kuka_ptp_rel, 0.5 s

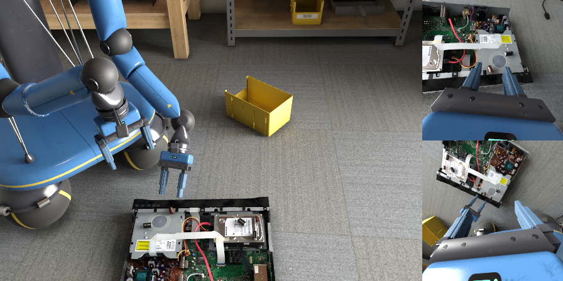R joints -34 14 102 1 -111 -141, 450 33 389, 7 6 -100, -8 -99 -6, 94. L joints 14 -6 62 -119 53 -106, 411 138 124, 45 -61 -66, -81 -59 0, 47. Torso joints 182. Camera 1134 -207 1032, -61 43 -67, 62 78 -6

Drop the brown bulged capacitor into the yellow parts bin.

L: PTP_REL {A1 -10.73, A2 4.42, A3 -7.35, A4 -6.56, A5 -12.76, A6 13.52}
